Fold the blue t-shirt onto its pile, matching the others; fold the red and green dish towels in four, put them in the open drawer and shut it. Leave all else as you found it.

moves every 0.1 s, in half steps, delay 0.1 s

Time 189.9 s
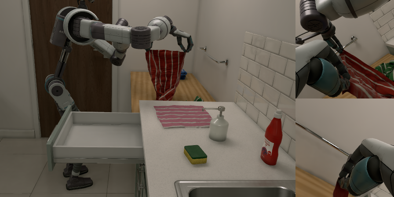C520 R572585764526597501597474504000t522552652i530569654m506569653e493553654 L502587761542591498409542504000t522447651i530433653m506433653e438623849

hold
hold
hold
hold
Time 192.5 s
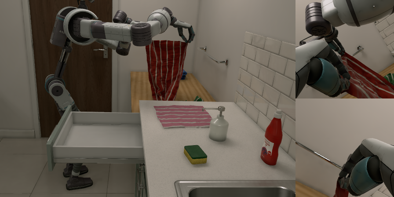C520 R574566764533594501594467504000t522552652i530569654m506569653e493548655 L502568761549587498413549504000t522447651i530433653m506433653e450599857

R503438494501500492500 L499440494499500494500e526392532
R501436492501500492500 L499438492501500492500e522384531
R501438492501500492500 L497438492501502492500e516382531
R501438492499500492500 L497438492499502494500e510380528
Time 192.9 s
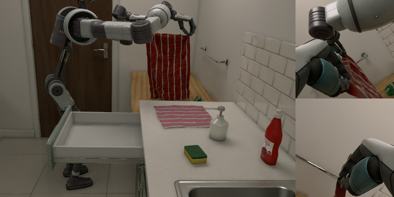C520 R575553763538593502593462504000t522552652i530569654m506569653e494545655 L503556760554584498416554503000t522447651i530433653m506433653e456577864

R503444494499500492500 L499442494499500494500e502388525
R503464496 L500462498e500428514
R500488498 Le499474506
hold
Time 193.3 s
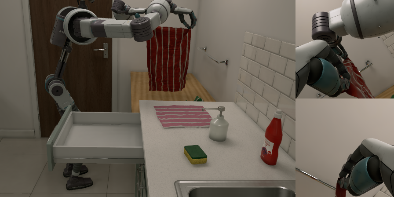C520 R575542762542591502590458504000t522552652i530569654m506569653e493542655 L502544759558582498418558504000t522447651i530433653m506433654e457555869

L500498498
hold
L498500500
Rt501506498
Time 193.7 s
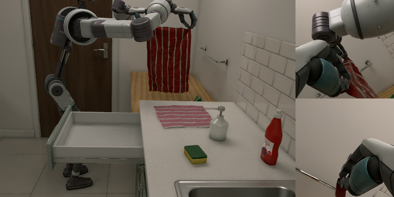C520 R576542762542591502591458504000t522552652i530569654m506569653e494542655 L503544758557582498418557504000t522447651i530433653m506433654e457555869

L498500500
hold
hold
hold
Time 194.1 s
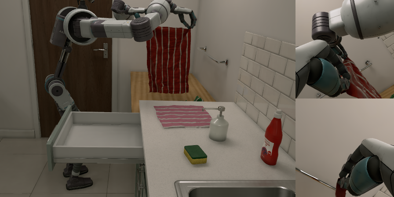C520 R575542762542591502591458504000t522552652i530569654m506569653e493542655 L502544758557582498418557504000t522447651i530433653m506433654e457555868

hold
hold
hold
hold
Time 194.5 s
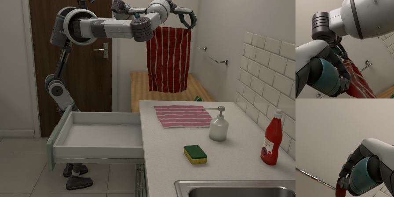C520 R575542762542591502591458504000t522552652i530569654m506569653e493542655 L502544758557582498418557504000t522447651i530433653m506433654e457555868

hold
hold
hold
hold
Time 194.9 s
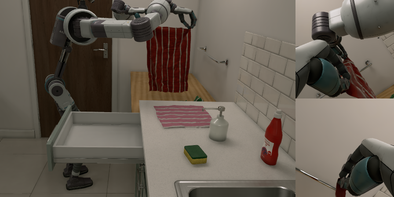C520 R575542762542591502591458504000t522552652i530569654m506569653e493542655 L502544758557582498418557504000t522447651i530433653m506433654e457555868

hold
hold
hold
hold
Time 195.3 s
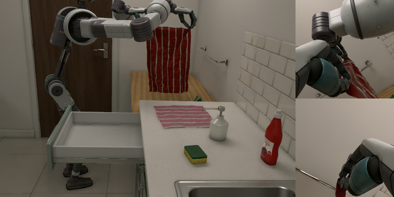C520 R575542762542591502591458504000t522552652i530569654m506569653e493542655 L502544758557582498418557504000t522447651i530433653m506433654e457555868

hold
hold
hold
hold
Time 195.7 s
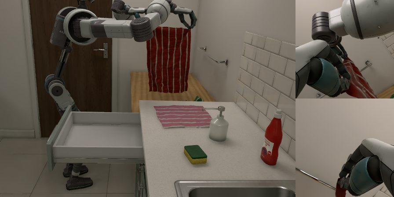C520 R575542762542591502591458504000t522552652i530569654m506569653e493542655 L502544758557582498418557504000t522447651i530433653m506433654e457555868

hold
hold
hold
hold
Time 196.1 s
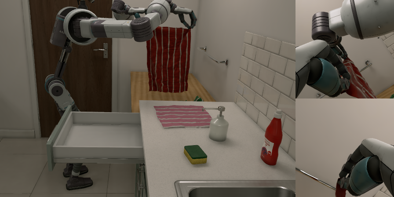C520 R575542762542591502591458504000t522552652i530569654m506569653e493542655 L502544758557582498418557504000t522447651i530433653m506433654e457555868

hold
hold
hold
hold
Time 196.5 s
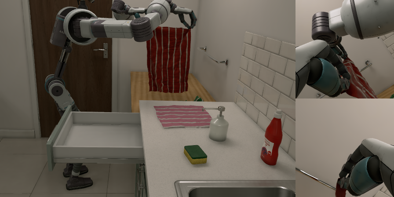C520 R575542762542591502591458504000t522552652i530569654m506569653e493542655 L502544758557582498418557504000t522447651i530433653m506433654e457555868

hold
hold
hold
hold
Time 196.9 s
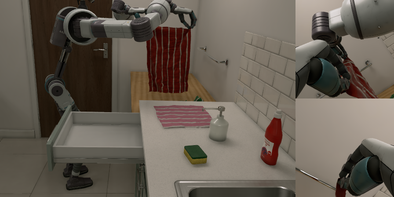C520 R575542762542591502591458504000t522552652i530569654m506569653e493542655 L502544758557582498418557504000t522447651i530433653m506433654e457555868

hold
hold
hold
hold
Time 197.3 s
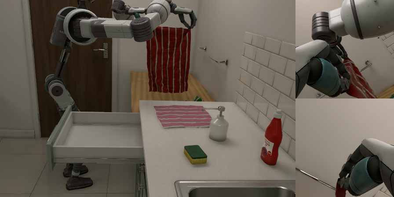C520 R575542762542591502591458504000t522552652i530569654m506569653e493542655 L502544758557582498418557504000t522447651i530433653m506433654e457555868

hold
hold
hold
hold
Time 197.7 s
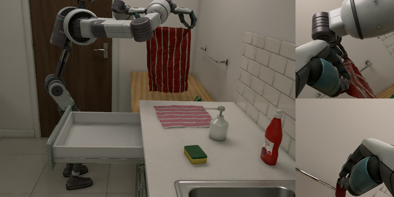C520 R575542762542591502591458504000t522552652i530569654m506569653e493542655 L502544758557582498418557504000t522447651i530433653m506433654e457555868

R496516483500500502500 L492516483500500502500e502470498
R491532466501500506500 L487534466499500506500e503440492
R487542454501500506500 L484538455501500506500e504426486
R488540460501500506500 L484538459501500506500e502424486
